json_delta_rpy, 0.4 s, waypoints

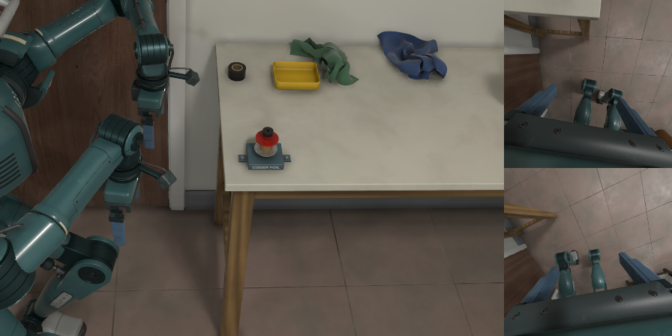R 392 -143 207, 0 0 -100, 0 -100 0, 110. L 386 157 173, 0 0 -100, 0 -100 0, 110. Base. Camera 628 -976 1205, -1 71 -71, 99 9 8

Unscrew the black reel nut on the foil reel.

{"right": {"position": {"x": -1.1, "y": 0.2, "z": 0.6}, "rotation": {"roll": -0.1, "pitch": -0.1, "yaw": 0.0}}, "left": {"position": {"x": -1.1, "y": 0.1, "z": 0.5}, "rotation": {"roll": 0.0, "pitch": -0.1, "yaw": 0.0}}, "base": {"forward": 108.4, "left": -15.8, "turn_left": -7.3}}
